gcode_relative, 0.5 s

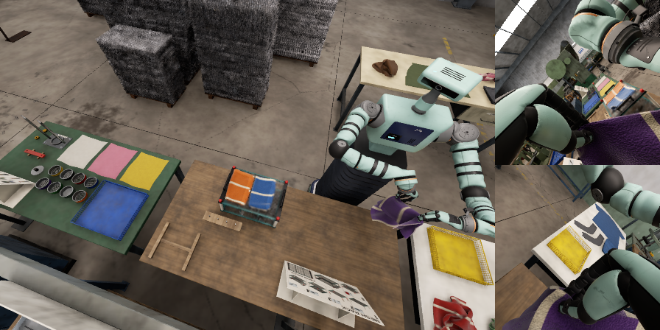R 387 29 1209, 0 0 -100, -1 100 0, 4, tips 13 24 105, 18 40 105, 2 41 106. L 522 42 1301, 1 -49 -87, -1 87 -49, 1, tips 13 -31 104, 18 -44 106, 3 -45 106. Base. Camera 1000 -600 2125, -51 -14 -85, -31 95 2

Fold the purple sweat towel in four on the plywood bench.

T1 G91 G1 X0.0 Y0.0 Z0.0 A0.0 B0.0 C0.0 S0.0
T2 G91 G1 X-0.2 Y0.2 Z1.3 A-0.5 B0.2 C0.0 S0.0
